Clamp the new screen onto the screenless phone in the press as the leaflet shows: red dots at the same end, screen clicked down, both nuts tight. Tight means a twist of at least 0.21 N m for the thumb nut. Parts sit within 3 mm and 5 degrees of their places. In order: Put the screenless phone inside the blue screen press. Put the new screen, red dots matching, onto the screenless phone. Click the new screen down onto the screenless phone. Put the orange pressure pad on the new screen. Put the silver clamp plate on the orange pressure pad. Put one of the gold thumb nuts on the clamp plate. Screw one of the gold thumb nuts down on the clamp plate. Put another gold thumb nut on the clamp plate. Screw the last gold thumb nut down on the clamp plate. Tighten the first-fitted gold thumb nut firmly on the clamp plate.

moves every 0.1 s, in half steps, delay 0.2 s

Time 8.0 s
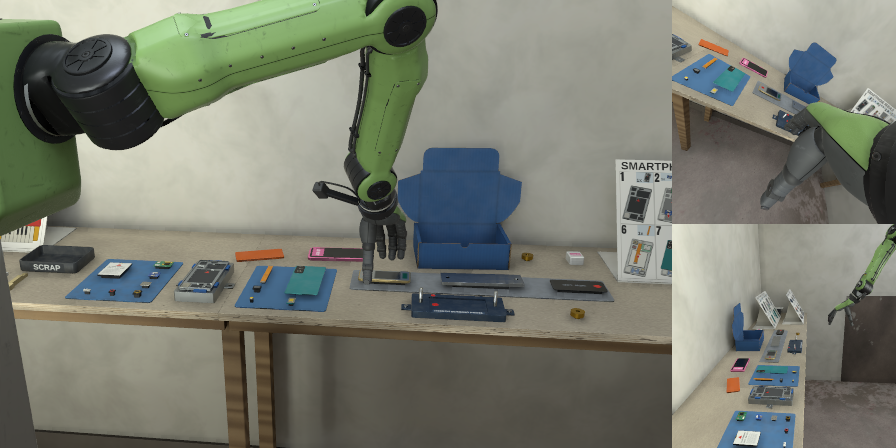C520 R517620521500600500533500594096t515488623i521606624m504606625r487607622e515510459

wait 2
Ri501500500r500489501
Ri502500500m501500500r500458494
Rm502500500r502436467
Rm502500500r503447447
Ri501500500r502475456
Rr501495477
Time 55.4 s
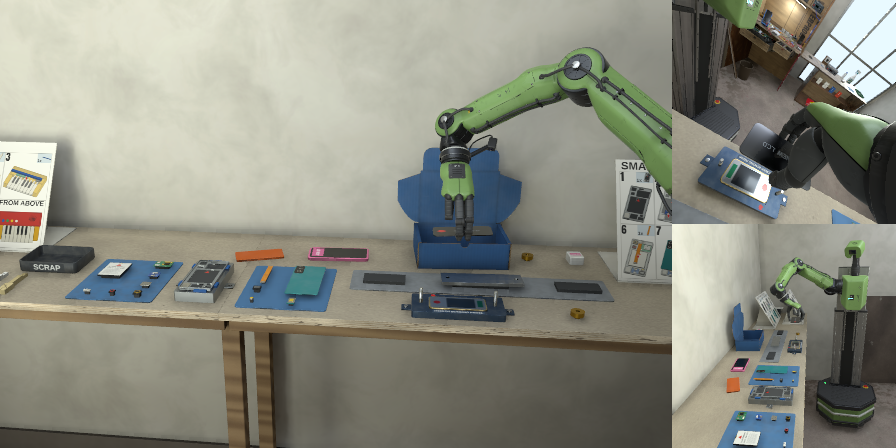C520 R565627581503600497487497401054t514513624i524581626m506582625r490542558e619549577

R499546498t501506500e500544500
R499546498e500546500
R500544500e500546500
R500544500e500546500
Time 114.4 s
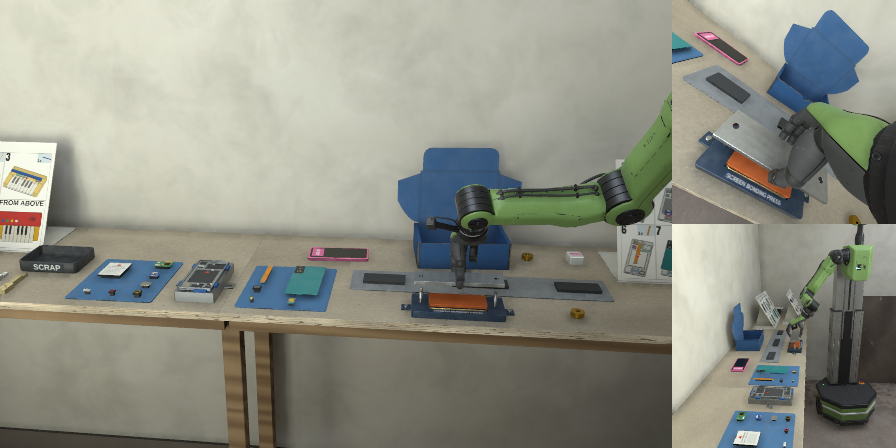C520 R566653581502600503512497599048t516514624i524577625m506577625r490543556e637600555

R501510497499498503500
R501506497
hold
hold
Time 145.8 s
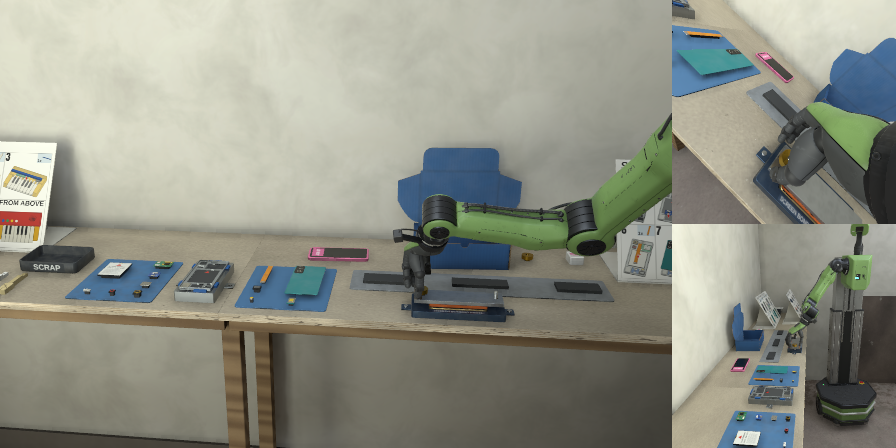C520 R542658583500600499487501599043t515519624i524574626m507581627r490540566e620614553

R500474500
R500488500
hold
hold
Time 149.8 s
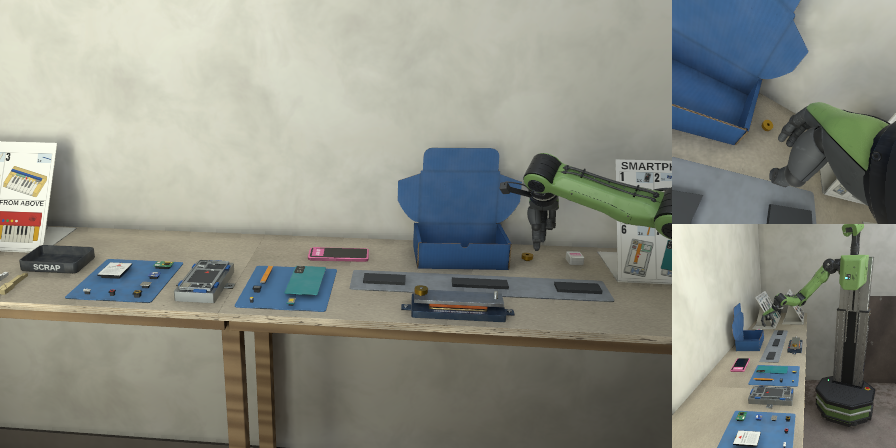C520 R621650632508600498535499594044t515517624i524576626m506576625r490540566e670610568

R510508589503498503500
R509508583503498505500
R508504553
hold
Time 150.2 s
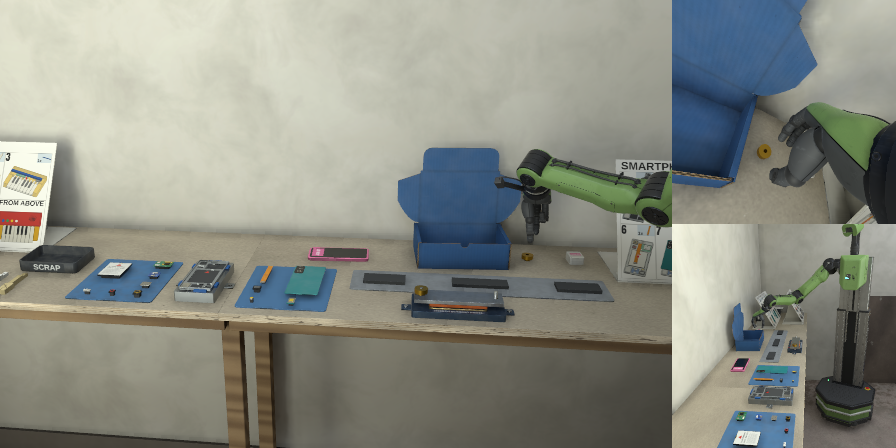C520 R622652650507600498534499594044t515517624i524576626m506577625r490540566e662604573

R502498501
hold
hold
hold
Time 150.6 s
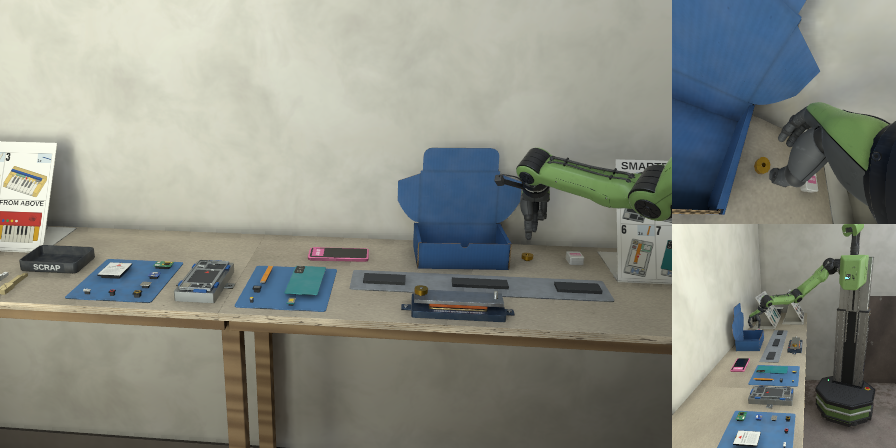C520 R623652653506600499534499594044t515517624i524576626m506577625r490540566e661603574

hold
R501534498502498504500
R501564498504498508500
R503570497501498508500
R500550500501500506500
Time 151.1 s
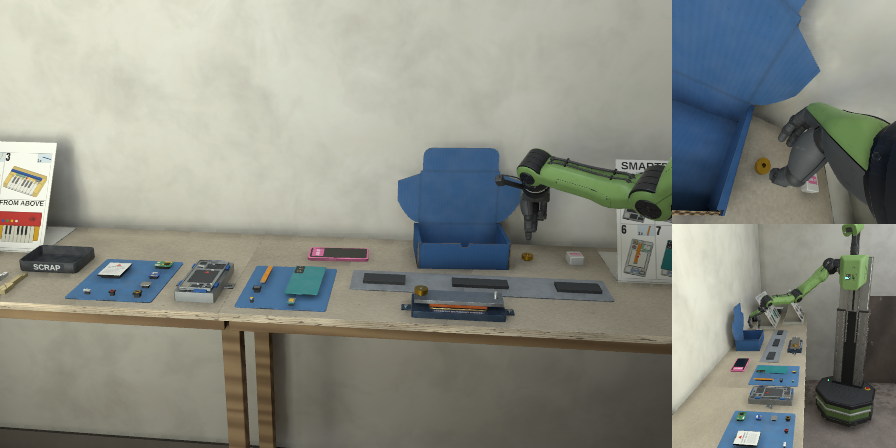C520 R623654653505600500534499594044t515517624i524576626m506577625r490540566e662604573

R501534498501500506500
R501524498
R501516498500500503500
R500510500
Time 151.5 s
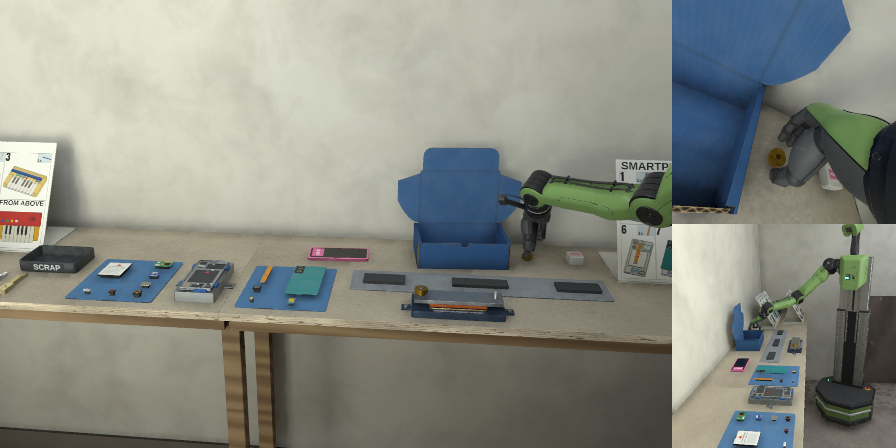C520 R623666653500600500533500594044t515517624i524576626m506577625r490540566e661606571

hold
R498502499
hold
hold
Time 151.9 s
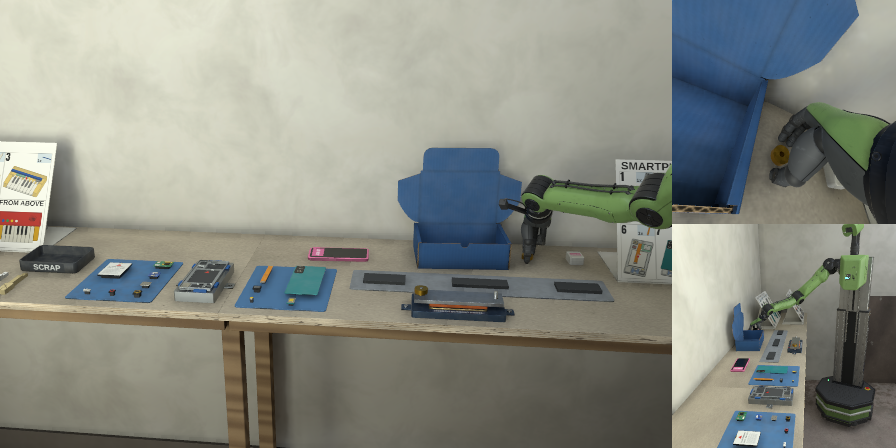C520 R623668653499600500533500594044t515517624i524576626m506577625r490540566e661606571

hold
Rt500505500i500494500m500495500
R498500499
Rm500495500
Rt500504500i500494500m500495500
Ri500494500m500495500
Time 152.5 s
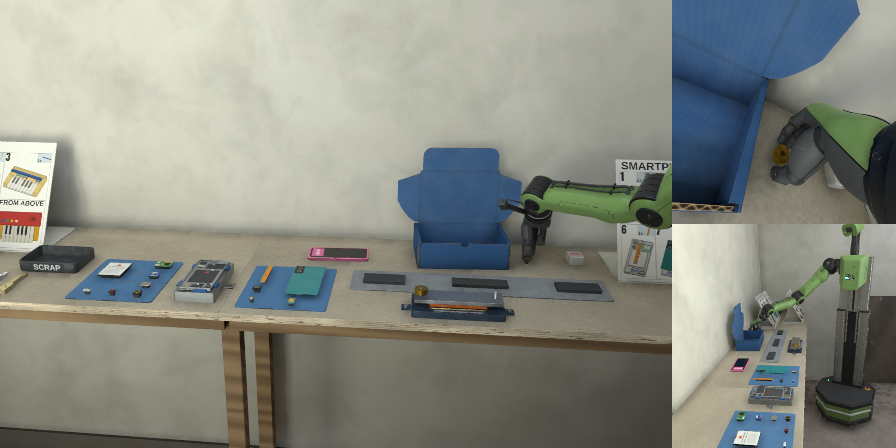C520 R623668652499600500533500594035t515521624i524571626m506572625r490540566e661606571

Rt500503500i500494500m500495500
Rt500503500i500494500m500495500
Rt500504500i500494500m500495500
Ri500499500m500495500
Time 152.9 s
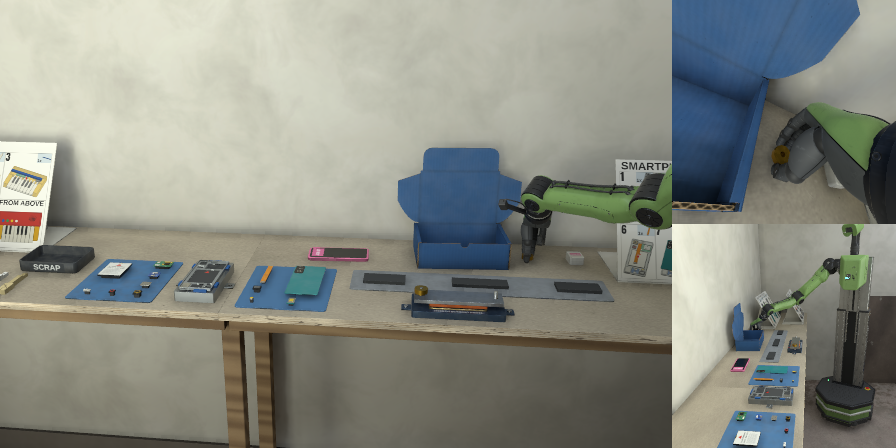C520 R623668652499600500533500594025t515525624i524564626m506566625r490540566e661607571

Rt500501500i499498499m500499500
Rt500509498i499494498m500497498r500500499
R500498500t501517496i498490497m500493497r500500497
R498490499t502522493i498488496m500491496
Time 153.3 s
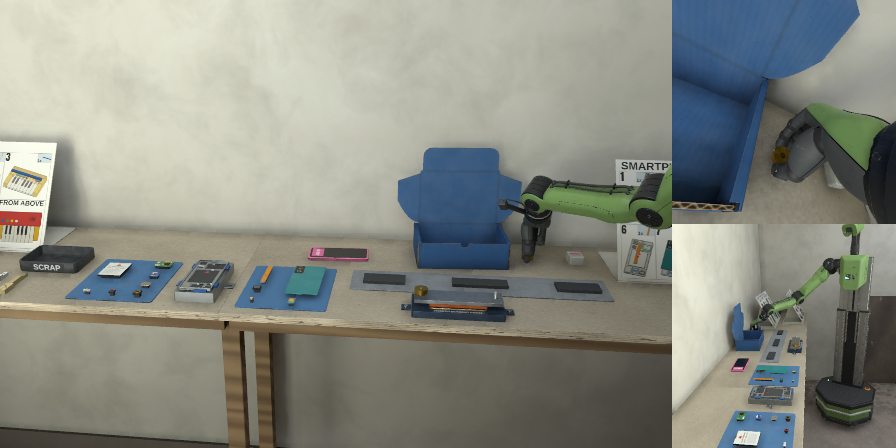C520 R623668652499600500533500594023t515525624i524562626m506564625r490540566e661606571

R498478499500500497500r500500497
R500466500499500494500t502522493i498488496m499490496r500500497
R499454502499500494500t502521494m499489496
R497436500501502493500r500500497
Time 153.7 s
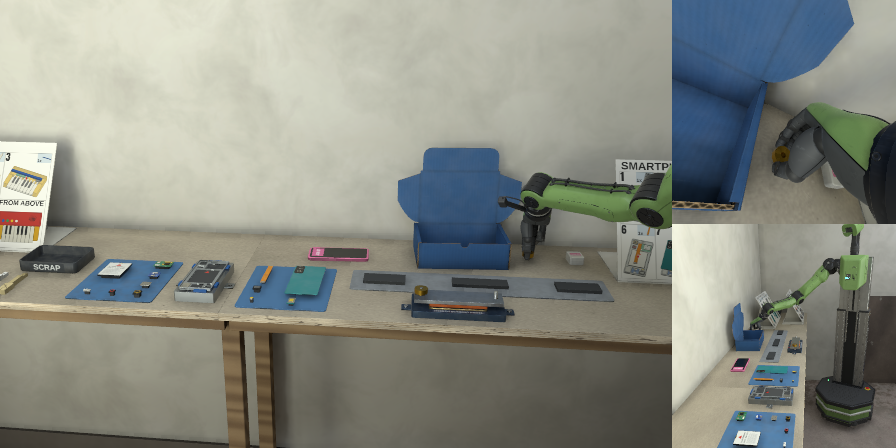C520 R623666652500600500533500594020t515527624i524561625m506564625r490541563e661606571

R497426500499502492500
R498446499m500490496r500501497
R500478500500500497500
hold
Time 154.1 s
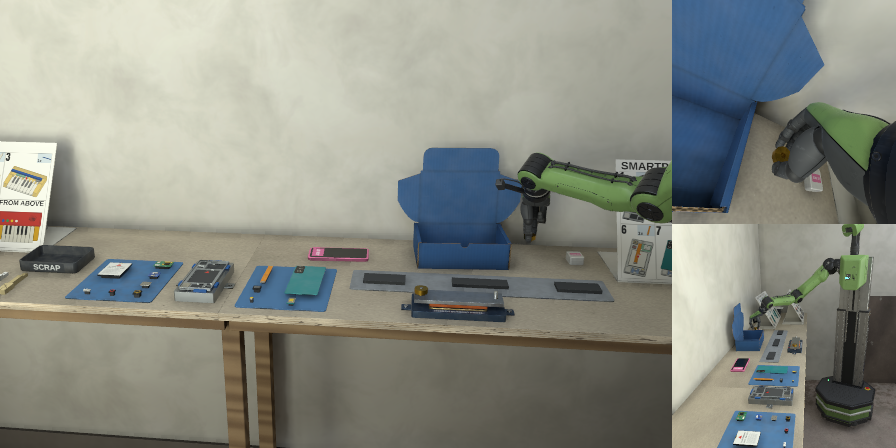C520 R623653653505600500534498594020t515527624i524561625m506563625r490541559e662604573

Rr500501498
hold
hold
R498498499
R498490499e500492500
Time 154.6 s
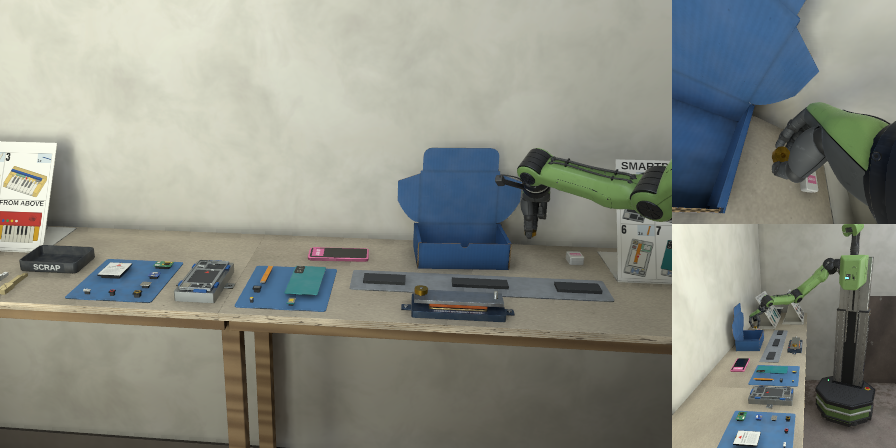C520 R623652653506600500534498594020t515527624i524561625m506563625r490542556e662603574

R500476500e500478500
R500462500e500464500
R501450498e502456501
R500442497e502452501
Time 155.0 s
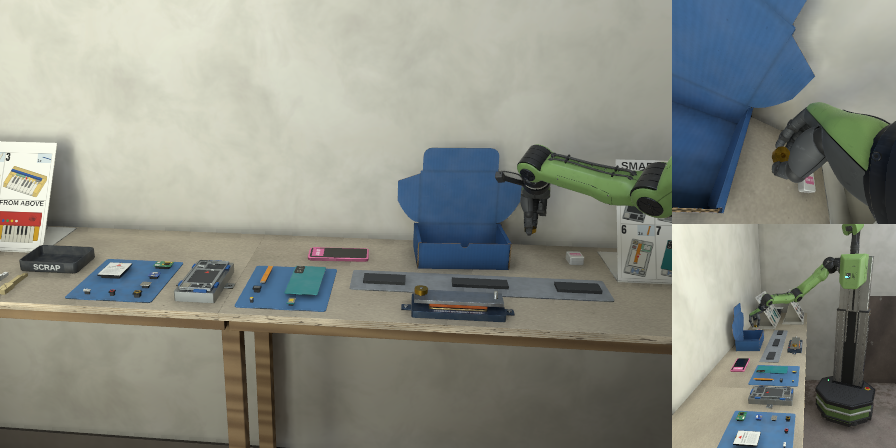C520 R623649653506600500534498594020t515527624i524561625m506563625r490542556e662601574

R501446498e502452501
R500452500e500454500
R500456500e500454500
R500454500e500454500
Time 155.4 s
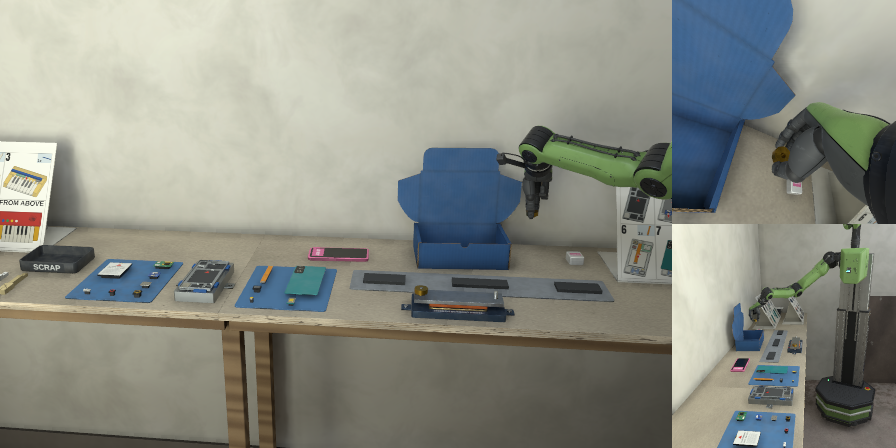C520 R623636653506600500534498594020t515527624i524561625m506563625r490542556e662589574

R501452498e500454500
R501456498e500454500
R500466500e500456497
R498480499e498474499
